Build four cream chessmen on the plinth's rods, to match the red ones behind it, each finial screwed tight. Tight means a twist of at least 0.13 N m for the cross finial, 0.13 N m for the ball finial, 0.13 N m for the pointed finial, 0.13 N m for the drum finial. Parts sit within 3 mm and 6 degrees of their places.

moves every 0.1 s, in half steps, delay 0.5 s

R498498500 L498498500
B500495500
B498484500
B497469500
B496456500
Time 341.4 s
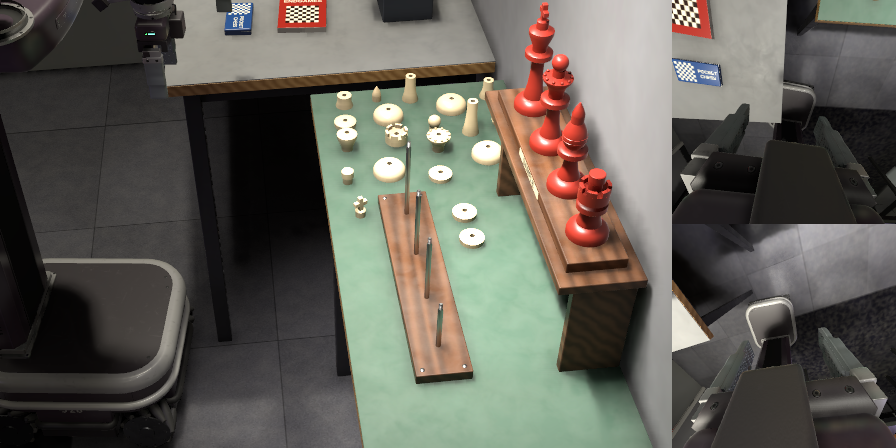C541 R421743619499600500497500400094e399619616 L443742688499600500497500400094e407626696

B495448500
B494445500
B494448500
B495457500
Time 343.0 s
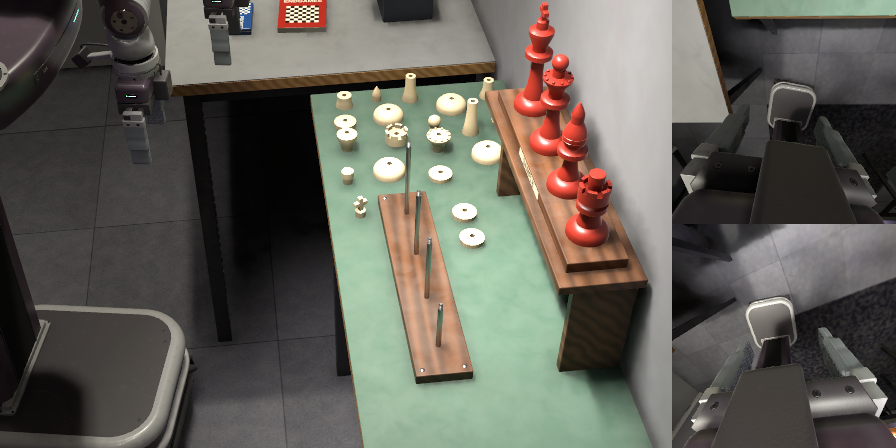C541 R422742572500600500490500401094e399619572 L449742640500600500490500401094e412626651

B563473435
B563473434
B562473436
B559475440
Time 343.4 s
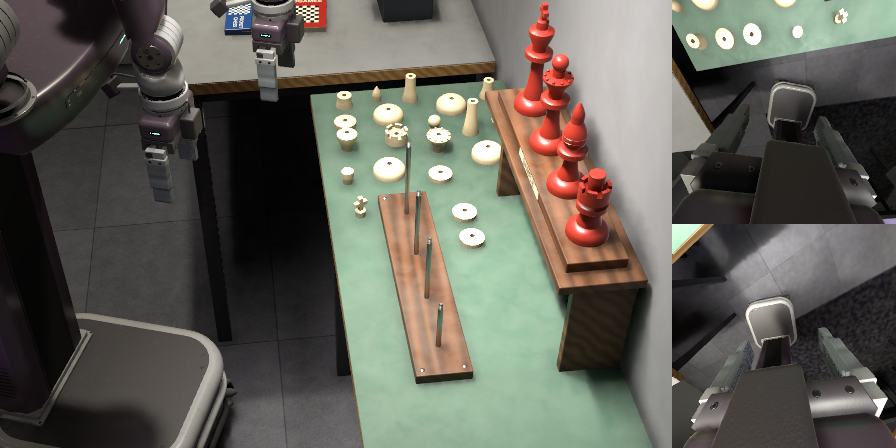C541 R435742548499600500474500404094e412619554 L473742611499600500474500404094e436626630

B554477444
B548480450
B542483457
B535486464
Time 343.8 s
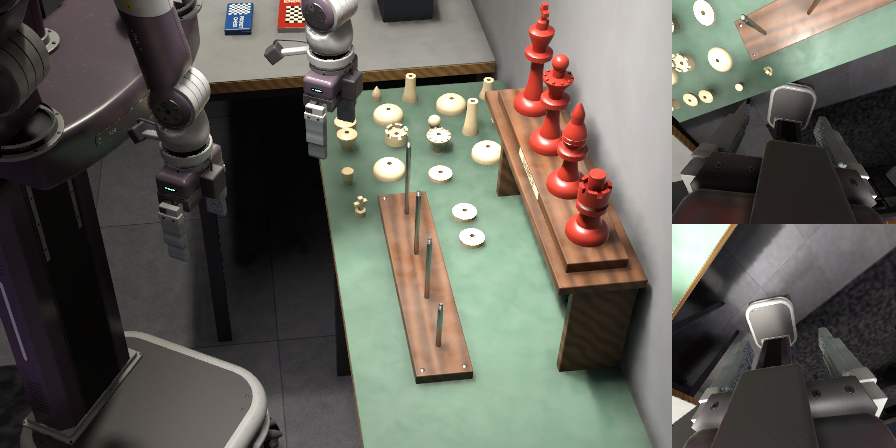C541 R446743517499600500455500411094e423619527 L495743571499600501455500410094e462626597

B526489473
B517493482
B508497492
hold
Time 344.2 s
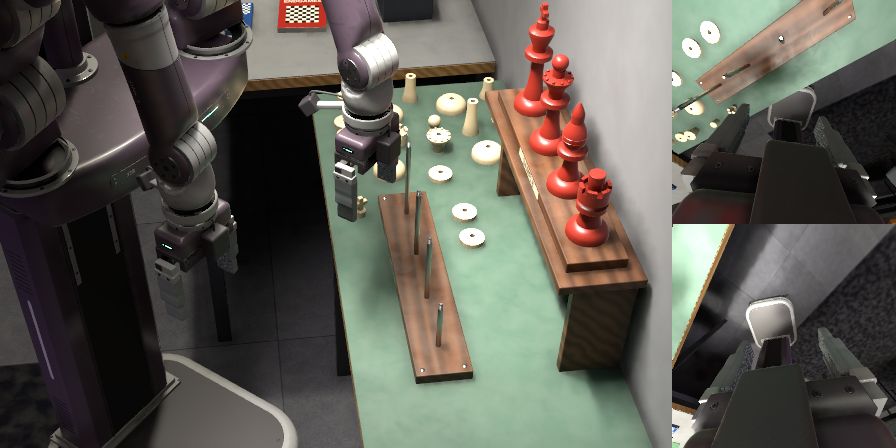C541 R449743490499600501441500419094e429619503 L506742535499600501442500419094e479626565

hold
hold
hold
hold
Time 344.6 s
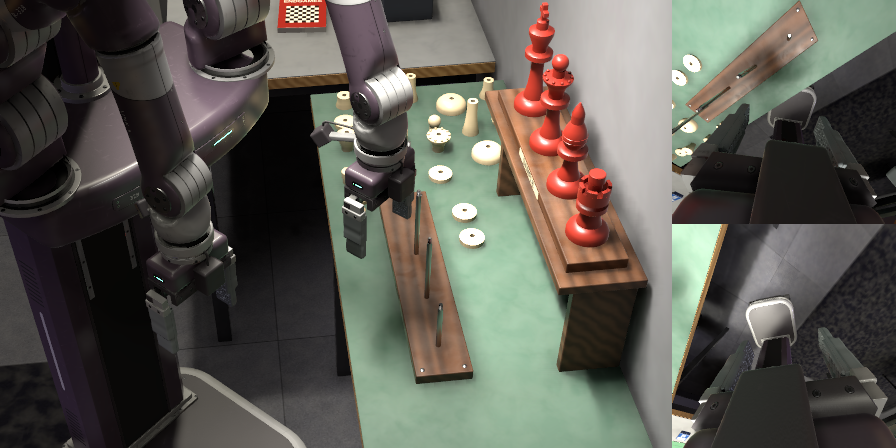C541 R449743478499600501436500423094e430619490 L509742519500600501436501423094e485625548

hold
hold
hold
hold
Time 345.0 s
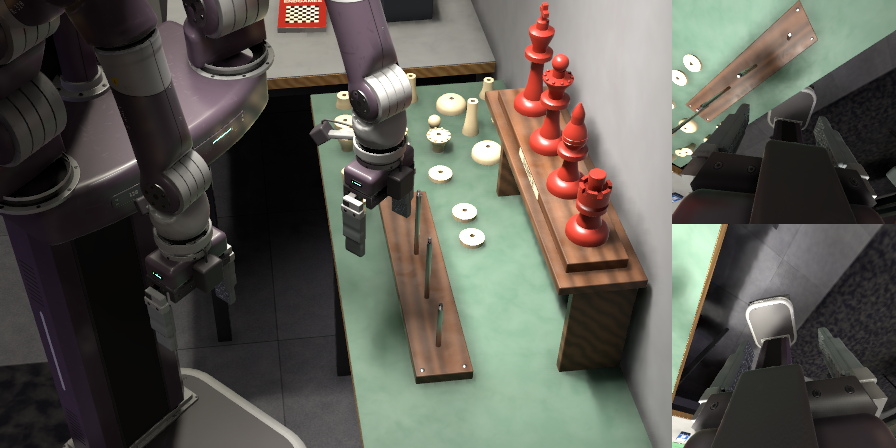C541 R449742479500600500436500423094e430619490 L509742520500600501436500423094e486626547

L496504524503502500500
L494510551507504499500
L491516583510504500500
L488520608514504502500
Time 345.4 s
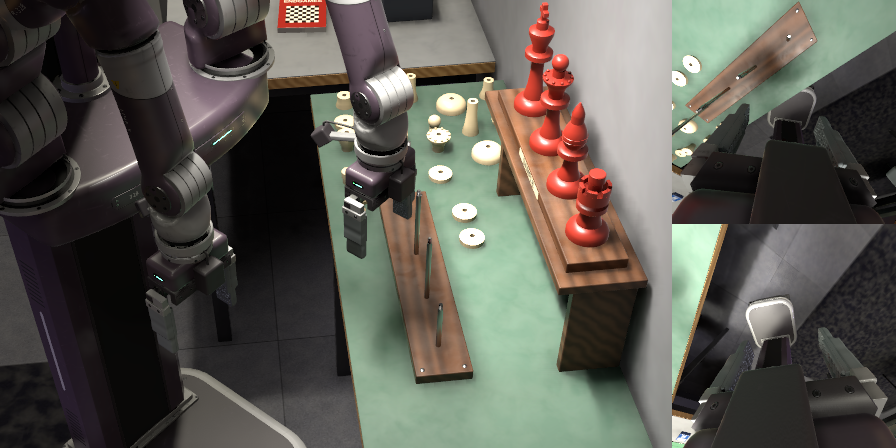C541 R449743478499600500436500423094e430619490 L509742519500600501436500423094e486626547

L487522624515500503500
L491524629515494506494
L495524628516488508500
L501524628516482511490
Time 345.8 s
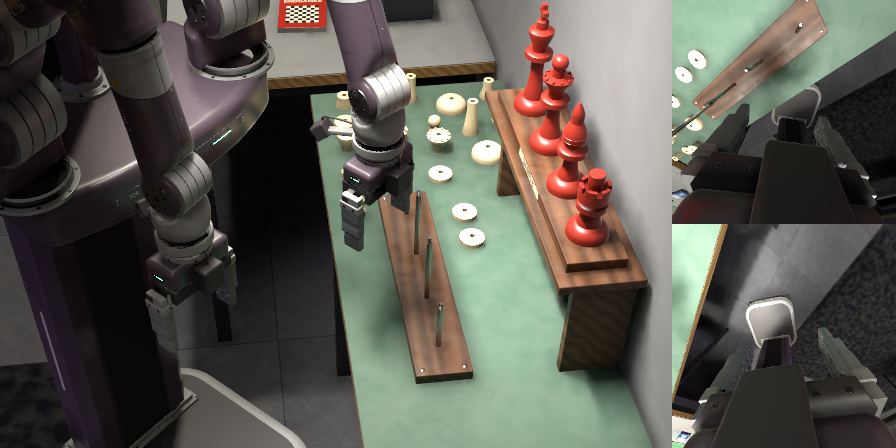C541 R449743478499600500436500423094e430619490 L509744526500600504434503425094e486625549

L505524628514476512500
L512522627513472513495
L520522627511472517500
L526526622509476518500
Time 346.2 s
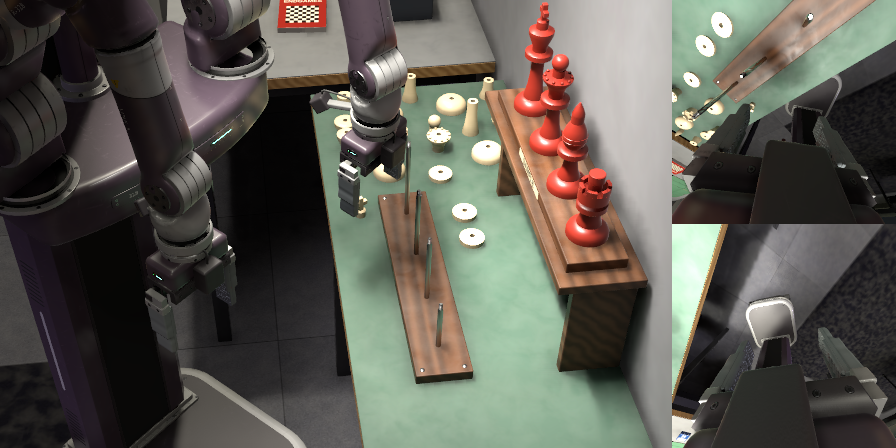C541 R449743478500600500436500423094e430619490 L507749553495599513436507424088e491626556

L529538612506482518500
L527552603503488518500
L521570582499496516500
L515582559500502513500
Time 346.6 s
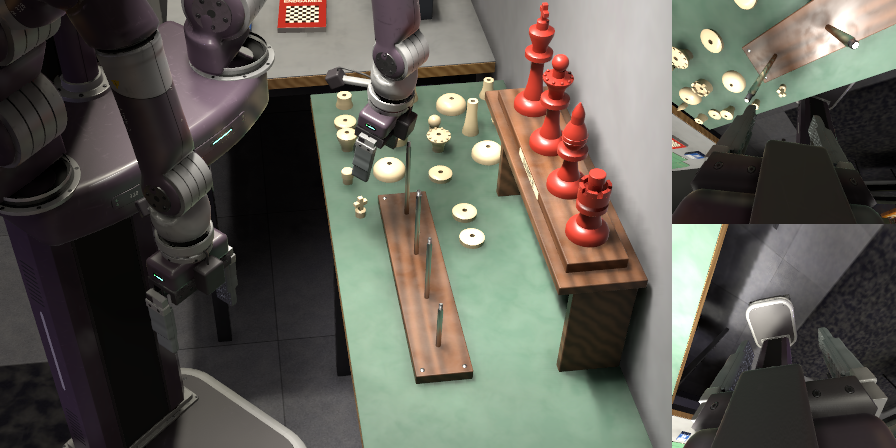C541 R449743478500600500436500423094e430619490 L510755579482596519449508414077e502631570

L507572532501504507500
L503552513
L500524503
L498506501
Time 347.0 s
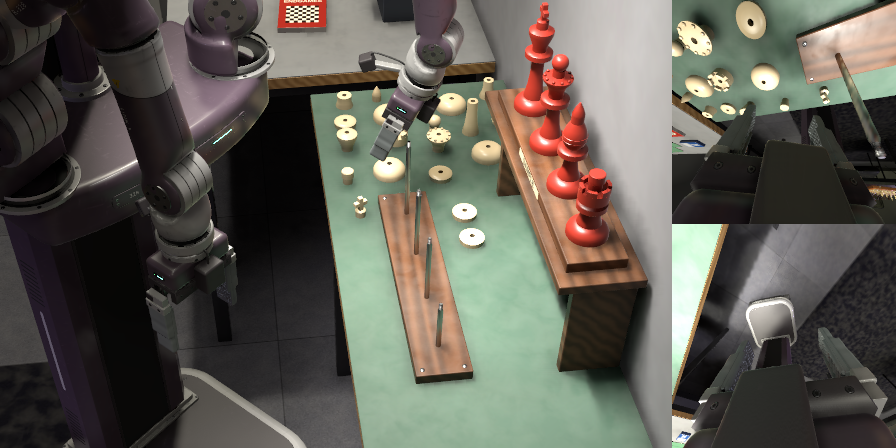C541 R449742478500600500436500423094e430619490 L516765602466592517460502409077e516642588

hold
hold
hold
hold
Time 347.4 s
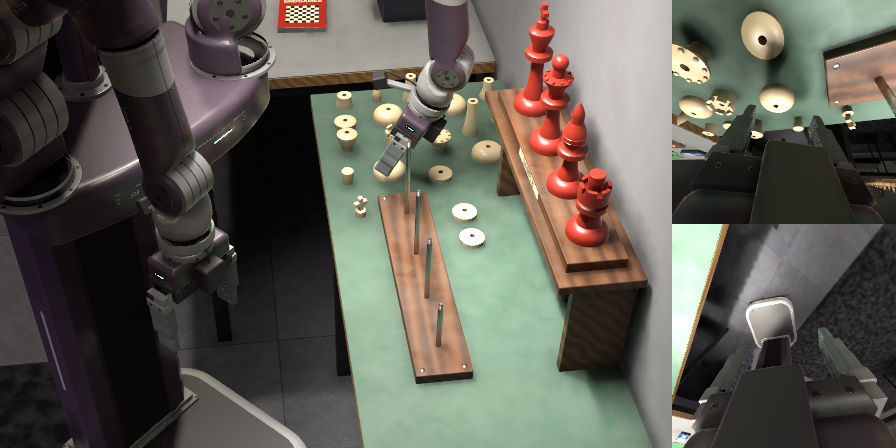C541 R449743478499600500436500423094e430619490 L518779608461590517458499409077e524659595

hold
L496496498
hold
hold
hold
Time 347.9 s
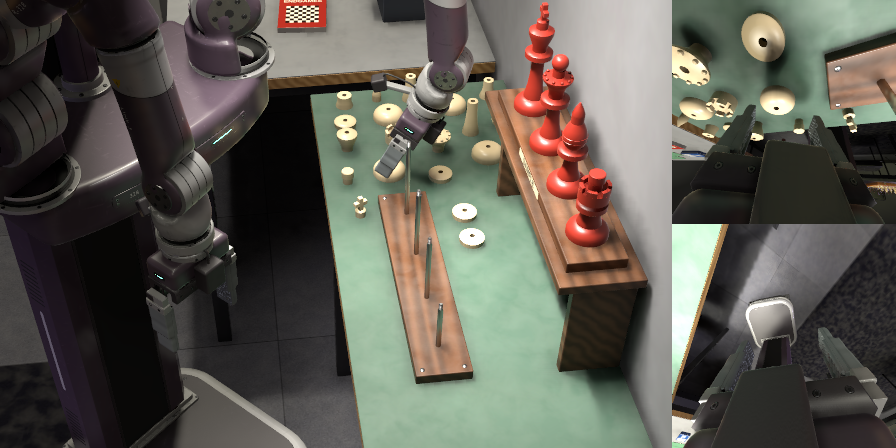C541 R449742478499600500436500423094e430619490 L518779608462591518458500409077e524659595

L491508512
L486520521
L486528521
L491532515
L495528506
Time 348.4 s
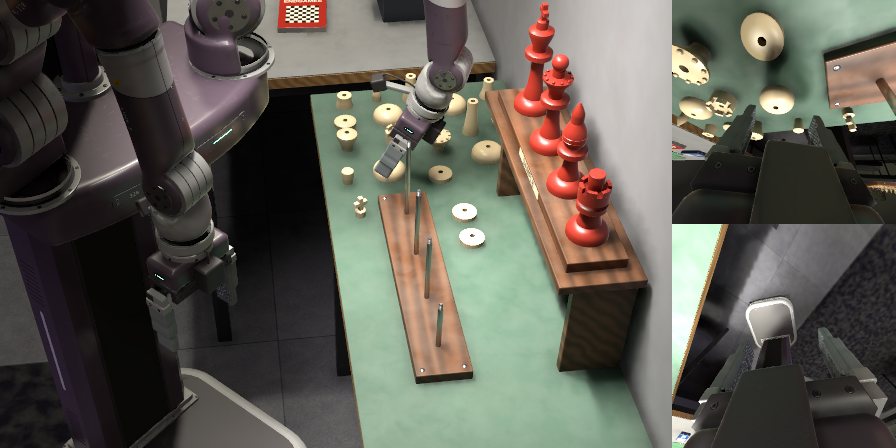C541 R449742478499600500436500423094e430619490 L517779608462591518458500409077e524659595

L497518502502500499500
L497506500
hold
hold
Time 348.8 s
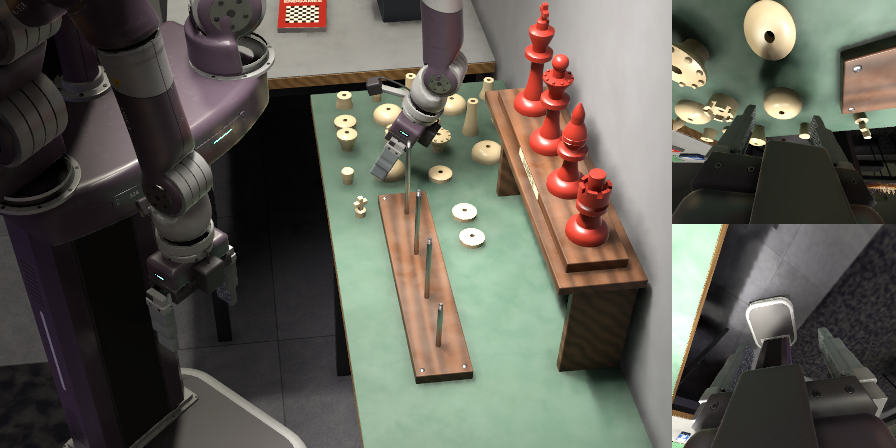C541 R449742478499600500436500423094e430619490 L516784612461591517458499409077e524662598

L497498500500500500474
hold
hold
hold
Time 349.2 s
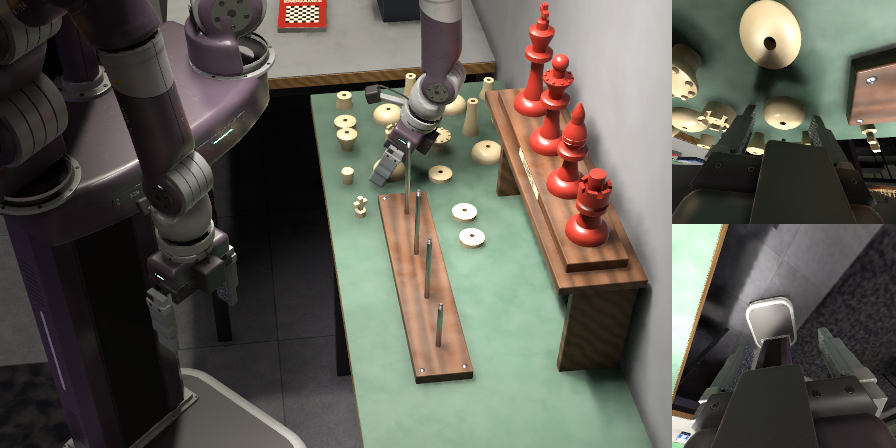C541 R449742478499600500436500423094e430619490 L515787612462591518458500409077e525667599

hold
L497498500500500500494
hold
hold
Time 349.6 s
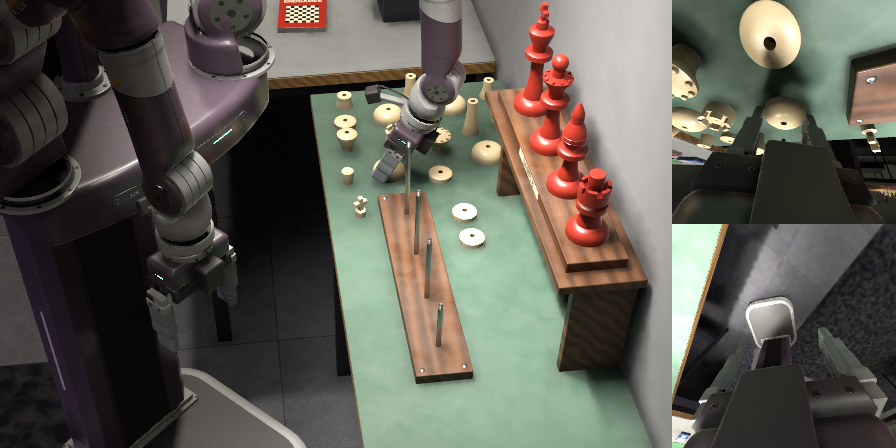C541 R449742478499600500436500423094e430619490 L515787612461590518458500409056e525667599

L497476500
L499448498
L499416496
L498392491500502500500
L504382482
L508382468
L515394451
L520412434
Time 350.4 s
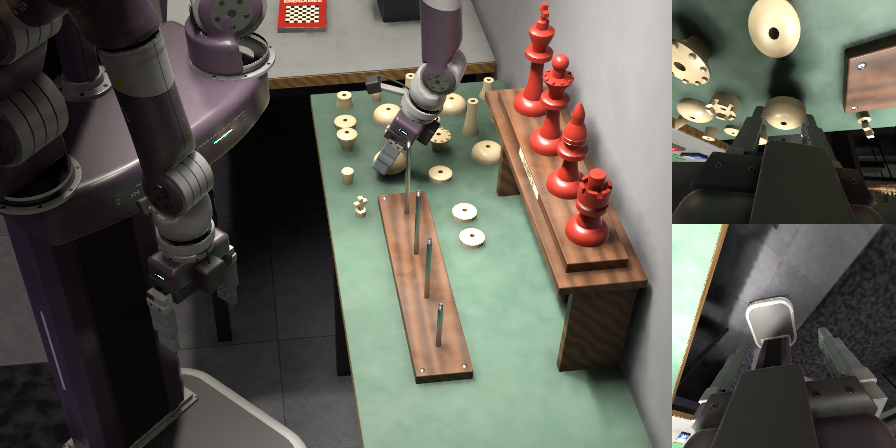C541 R449743478499600500436500423094e430619490 L515780612462591518458500409056e523662599

L528432418498504504500
L534446403498508501500
L536460396498508501500
L534476403498508501500
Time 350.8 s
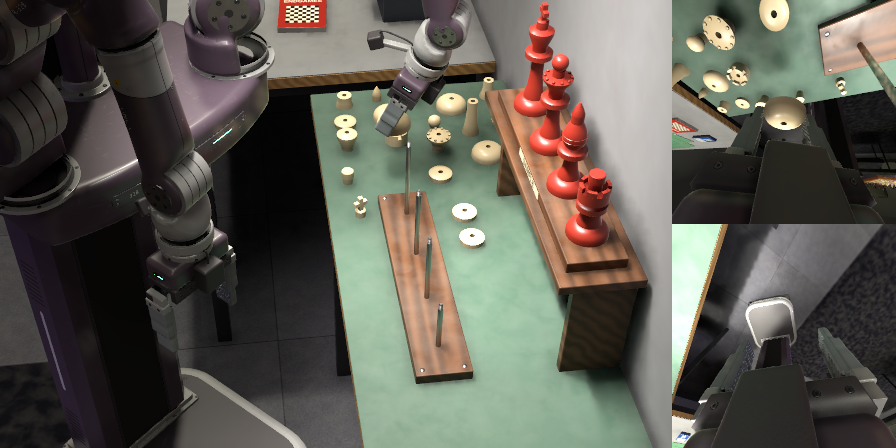C541 R449742478499600500436500423094e430619490 L517756607463591519457501410056e515641594

L525496428497506500500
L514510456497504500500
L505508481497502500500
L501502494
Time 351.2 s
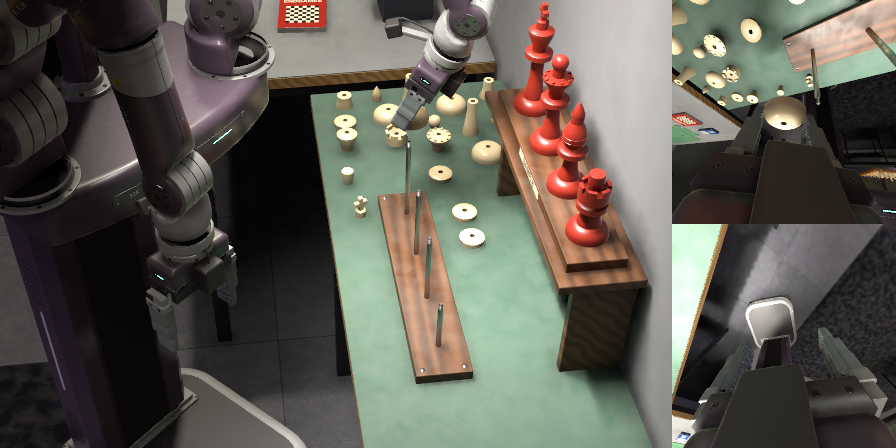C541 R449742478499600500436500423094e430619490 L524742589463591521453502412056e509631581

hold
hold
L480500513
L462502527
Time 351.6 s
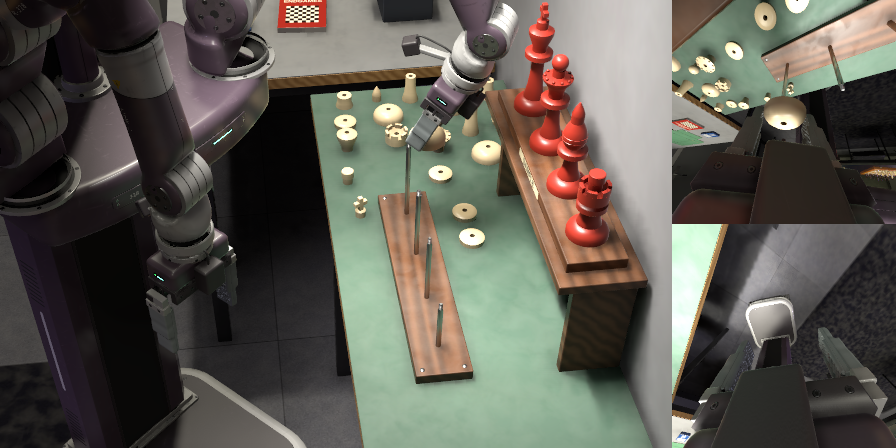C541 R449743478499600500436500423094e430619490 L528742575463590522449500414056e511632572

L462506527
L473508518
L485506509
hold
